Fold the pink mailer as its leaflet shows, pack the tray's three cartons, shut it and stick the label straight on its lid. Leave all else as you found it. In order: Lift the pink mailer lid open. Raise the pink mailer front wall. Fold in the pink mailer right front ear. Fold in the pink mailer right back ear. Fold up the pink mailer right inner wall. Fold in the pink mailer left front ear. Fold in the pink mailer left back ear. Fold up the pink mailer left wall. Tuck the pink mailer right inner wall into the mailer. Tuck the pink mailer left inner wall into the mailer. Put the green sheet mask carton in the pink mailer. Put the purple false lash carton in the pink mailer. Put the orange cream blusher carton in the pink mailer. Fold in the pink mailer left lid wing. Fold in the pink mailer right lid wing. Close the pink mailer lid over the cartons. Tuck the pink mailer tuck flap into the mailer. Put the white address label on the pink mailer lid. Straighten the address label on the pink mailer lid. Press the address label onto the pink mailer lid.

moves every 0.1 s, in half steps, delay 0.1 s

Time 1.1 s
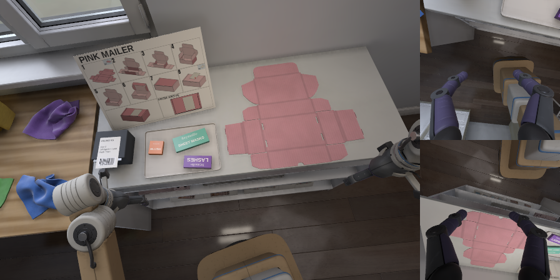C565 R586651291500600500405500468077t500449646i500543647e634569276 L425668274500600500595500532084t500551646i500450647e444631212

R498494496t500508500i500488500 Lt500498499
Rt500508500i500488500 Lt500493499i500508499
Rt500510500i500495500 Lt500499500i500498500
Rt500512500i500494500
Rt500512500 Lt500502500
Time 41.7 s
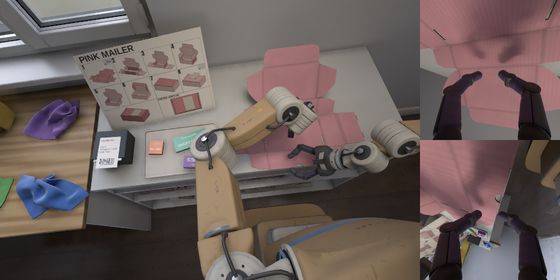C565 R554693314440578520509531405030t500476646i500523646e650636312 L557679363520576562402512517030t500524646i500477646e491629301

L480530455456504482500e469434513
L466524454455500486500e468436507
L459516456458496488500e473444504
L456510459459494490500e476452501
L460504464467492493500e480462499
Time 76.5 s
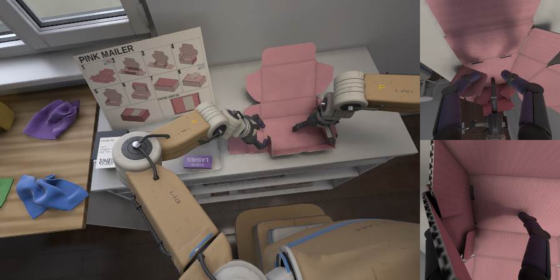C565 R576693348507597521401509490109t500436646i500562647e617604317 L527687339556580522490480598038t500529646i500474647e453606288

L423500525488500498500e491484492
L435504545487500500500
L454510566486500501500
L473518576486500501500
L496520574487500500500
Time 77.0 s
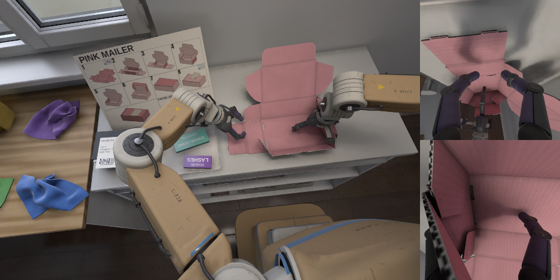C565 R576693348507597521401509490110t500436646i500563647e617604317 L511689353557582512490493599040t500529646i500472647e460606294

L516518562492500501500
L539516540
L543512507
L533506473
L521494455
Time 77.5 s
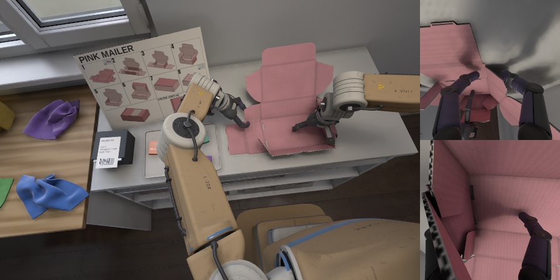C565 R576693348507597522401509490110t500436646i500563646e617604317 L518694360557582508490497599040t500529646i500472647e475610301

L519478451
Ri500498501 L525472453
L536474460t500499500
Ri500499501 L544480469
L553486479t500498500
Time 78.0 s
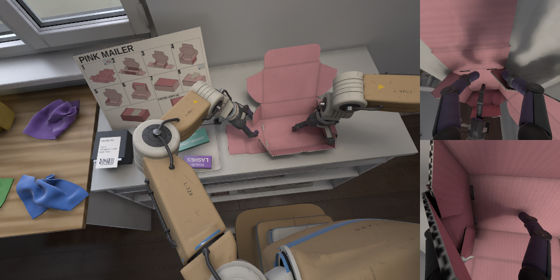C565 R576693348507597522401509490110t500437646i500563647e617604317 L525689349556582509490496599041t500530646i500472647e463607296

L556494492
L559500504t500498500
L546504510
L526502506
hold
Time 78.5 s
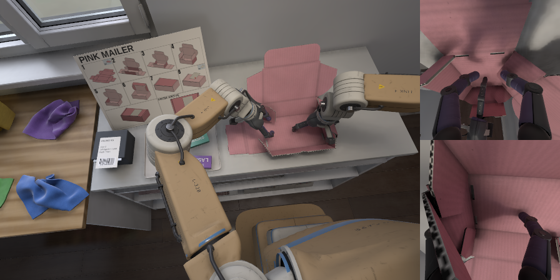C565 R576693348507597521401509490110t500437646i500563647e617604317 L538688348556582509490496599038t500527646i500472647e469608299

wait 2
Rt500507501i500499500 Lt500501500
hold
L500500500
Rt500505502 Lt500502500
hold
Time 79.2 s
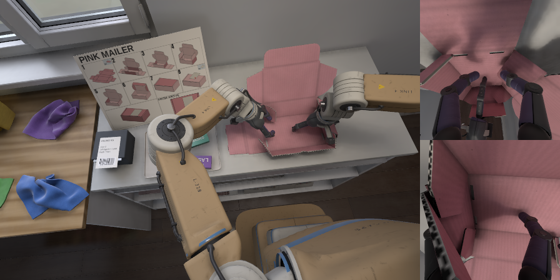C565 R576693348507597522401509490108t500438646i500563646e617605317 L538688349556582509490496599038t500527646i500472647e470608300

hold
L467498502
Ri500499501 L431498505
L415496503498496499500
L414492497498492499500
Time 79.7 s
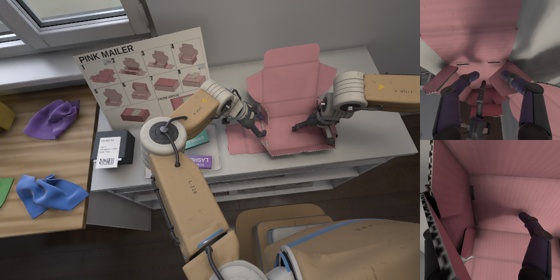C565 R576693348507597522401509490111t500436646i500563646e617605317 L526688350557582509489497599040t500529646i500472647e464607296

Rt500507503 L422484485498482496500
L434480477495470493500
L454484477494466492500
Rt500508503 L476490482494464492500e459500459
L489492485494462495500e468502466
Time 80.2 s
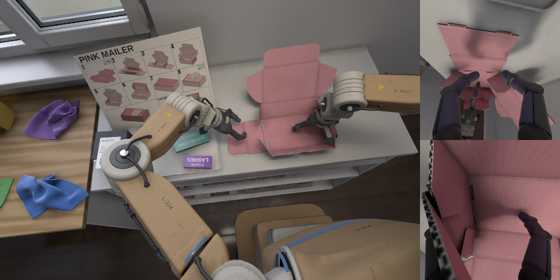C565 R576693348507597522401509490111t500435646i500563647e617604317 L511685346557580519467501594040t500529646i500472647e451607286

Rt500509502 L492494488494464495500
L492496488494464492500
L493494489495464491500
L492494491495464493500
L492494491495464493500
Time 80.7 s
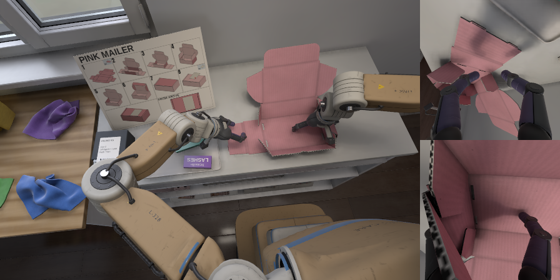C565 R576693348507597522401509490109t500438646i500563647e617604317 L507684343552577536434510574040t500529646i500472647e442609275

Rt500506502 L492496491494464492500
L494496492494464492500t500499500
L497500495495464493500
Rt500506502 L500502497495464493500
L500504497495464493500
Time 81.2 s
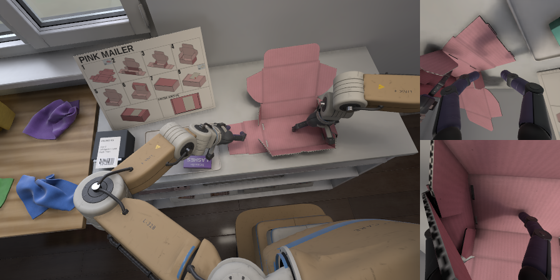C565 R576693348507597521401509490109t500437646i500563647e617604317 L505684342543576548414519547039t500528646i500472647e439611271

Rt500505502 L499506494495464493500
L501504496495462493500e503502505
L500504497495462493500
L498504499495464493500
L497506497494464492500
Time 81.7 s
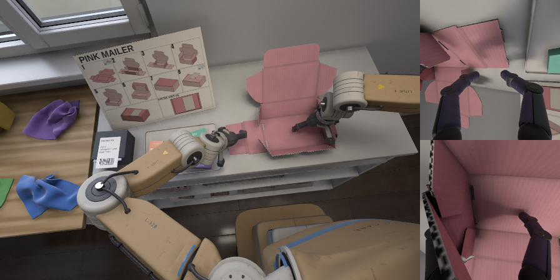C565 R576693348507597521401509490111t500436646i500563647e617604317 L504686341531577556405526517039t500528646i500472647e440612271

Rt500507502 L498508499492464494500
L498512499494468495500
L497522497497480497500
L497530495500492500500
L498520496
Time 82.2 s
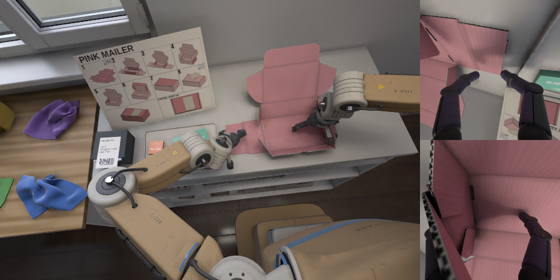C565 R576693348507597522401509490110t500436646i500563647e617604317 L503690341520578559405531491039t500528646i500472647e442615274

L500506497
hold
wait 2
L503498500
L503502500
L503504500
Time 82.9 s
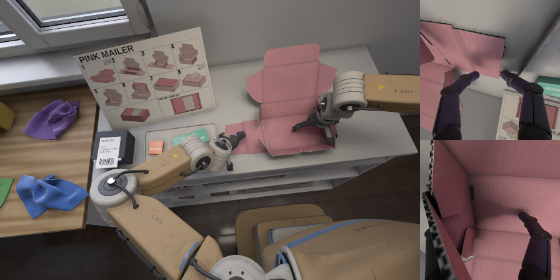C565 R576693348507597521401509490110t500436646i500563647e617604317 L503693341519578560405531491039t500528646i500472647e443617274

Ri500498501 L501506498
L501508498
L501496498t500501500
L504496498t500502501
hold
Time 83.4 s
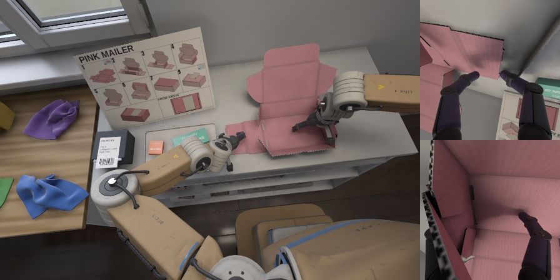C565 R576693348507597521401509490110t500436646i500563647e617604317 L503693341519578560405531491039t500528646i500472647e443618273

hold
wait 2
L510498498
L517498498
L518498500
Rt500507501 L517498501
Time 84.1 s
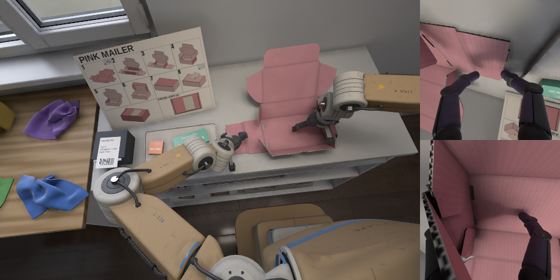C565 R576693348507597521401509490110t500436646i500563647e617604317 L505693341519578560405531491039t500528646i500472647e443618275

L514498501
L514500501
L513498500t500498499
Rt500505502 L511498499
Ri500499500 L510496500500500497500t500495499
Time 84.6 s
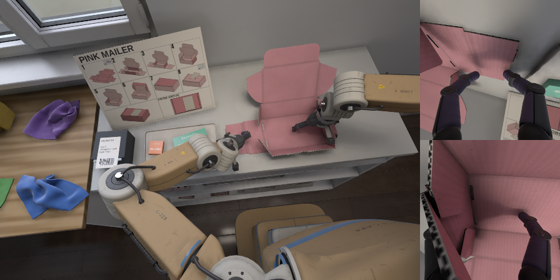C565 R576693348506597521401509490108t500438646i500562647e617605317 L507693341519578560405530490044t500533647i500472647e445618277

Rt500505502 L510492500t500493499
Rt500505502 L510486500t500491499
Ri500500501 L513482500t500490499
Ri500500501 L516480500t500488498
L518476500t500487498
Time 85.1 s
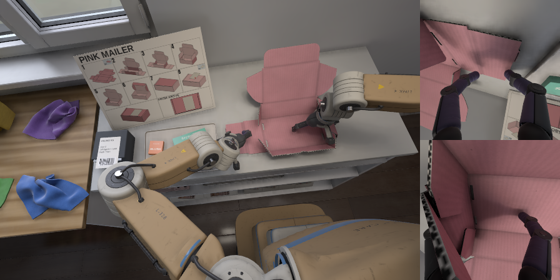C565 R576693348507597522401509490110t500436646i500562647e617604317 L508690341518578560405530490047t500536647i500472647e446617278

Rt500507503 L520476501t500485497
L522476502t500483497
L523476501t500481496
L523478501t500480496
Rt500508502 L524480502t500479496
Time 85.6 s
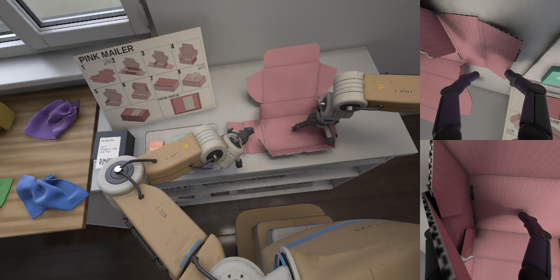C565 R576693348507597522401509490111t500435646i500563647e617604317 L509685341518578560405529490047t500536647i500472647e447615280

Ri500501500 L527482502t500478495
Rt500509502 L527486502t500478495
L528488500t500478495
Rt500507502 L530492501
L528498500
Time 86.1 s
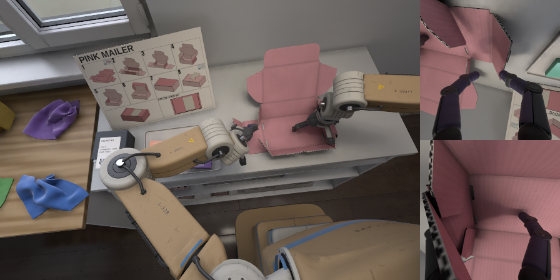C565 R576693348507597521401509490109t500437646i500563647e617605317 L512680342517578561405529490032t500521644i500472647e449612283

L518504497t500496499
Rt500506502 Lt500504502
Ri500499501 Lt500509504
Lt500513505
Ri500499501 Lt500515505
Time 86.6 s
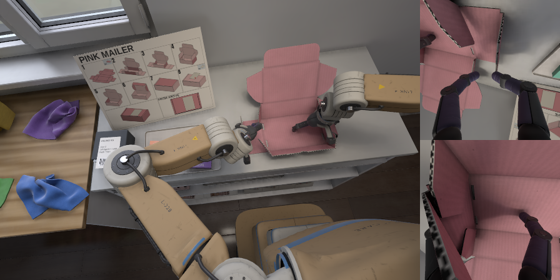C565 R576693348507597522401509490110t500437646i500564647e617604317 L515679342519577560405531490024t500513642i500472647e450612285

Lt500517505
Rt500506502 Lt500517505
Lt500516504
Ri500499500 Lt500512503
L509506502t500507501i500497500
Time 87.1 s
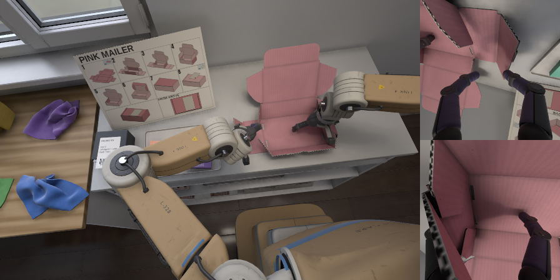C565 R576693348507597521401509490110t500436646i500563647e617605317 L514680342518578560405530490049t500538647i500472647e450611285

L500488500t500499500
L487470494t500504499i500496500
L472472493495504488500t500495499i500496500
L467488493488508477500t500497499i500494500
L465502495486512473500
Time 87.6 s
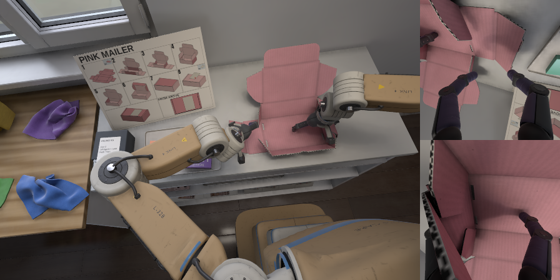C565 R576693348507597522401509490111t500436646i500563646e617604317 L510676341527579556408538491054t500538647i500467647e443609277

L467508496486512470500t500501500i500494500
Ri500499501 L473514498486512470500t500502500
L479520501486512470500t500503500
L487524500486512470500t500504500i500496500
L494526501486512470500e503512503
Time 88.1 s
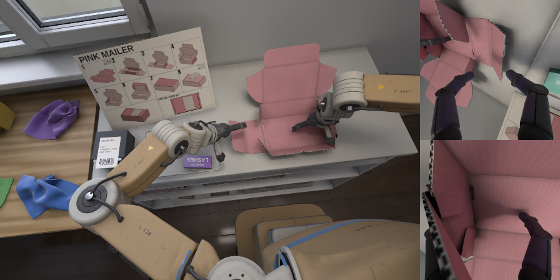C565 R576693348507597522401509490110t500436646i500563646e617604317 L504680340551575542419558494060t500539646i500462647e438612268

Rt500507502 L500526503486512470500t500504500i500496500
L509526505484512472500i500496500
Ri500499501 L529518503490508481500t500504500i500495500
L551504504
Ri500499501 L559490504t500505500i500495500
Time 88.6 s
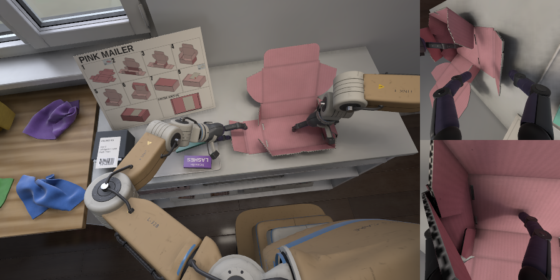C565 R576693348507597522401509490110t500437646i500563647e617604317 L508686341570566528433574493071t500544646i500456647e441616272

L555478506
L550464505t500505500i500495500
L544452503t500504500
L544446503t500505500i500494500
Rt500506502 L546444504i500497500
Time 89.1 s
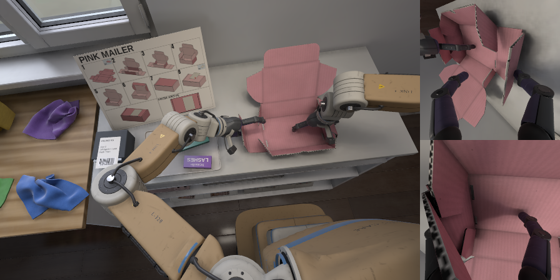C565 R576693348507597521401509490109t500437646i500563647e617604317 L522677342570566529433574493089t500555646i500450647e444615277

L551448504t500504500i500494500
L556454505t500501500i500497500
L563460505t500504500i500494500e526482534
Ri500499500 L563468505t500502500
L544482503
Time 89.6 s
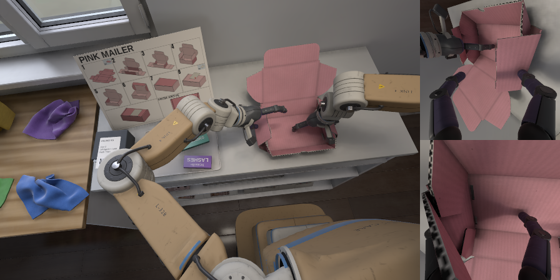C565 R576693348507597521401509490110t500436646i500563647e617604317 L536666344569566528433574493103t500563646i500443647e450610285

Lt500499500
hold
Lt500498500
Lt500498500
Lt500498500
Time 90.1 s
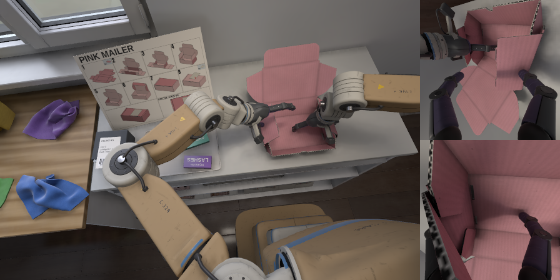C565 R576693348507597522401509490110t500436646i500563646e617604317 L538665344570566528433574493103t500562645i500442647e451610286

L487502497t500497501
Ri500499501 L465508492
L454512490
L451512491t500501500i500497500
L444512490504506501500t500502500
